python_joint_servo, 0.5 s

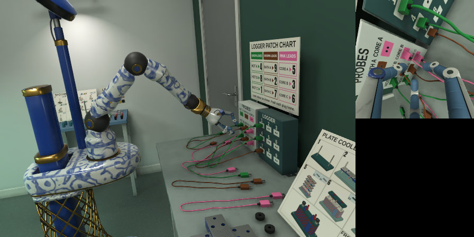R joints 33 40 40 108 51 -26 117, 700 -37 144, 78 -9 -62, -61 8 -79, 39, tips 0 -28 146, 24 14 146, -24 14 146. Torso joints 528. Base. Camera 257 -1191 547, 14 95 -26, 98 -18 -10
arm.servo_j([0.568, 0.698, 0.695, 1.890, 0.886, -0.452, 2.039])
arm.gripper.move(0.039)
arm.move_thumb(0.000, -0.028, 0.146)
arm.move_index(0.024, 0.014, 0.146)
arm.move_middle(-0.024, 0.014, 0.146)
torso.move(0.528)
base.move(0.000, 0.000, 0.000)

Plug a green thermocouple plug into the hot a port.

arm.servo_j([0.829, 0.670, 0.713, 1.991, 0.730, -0.412, 2.136])
arm.move_thumb(0.000, -0.028, 0.147)
arm.move_middle(-0.025, 0.014, 0.146)
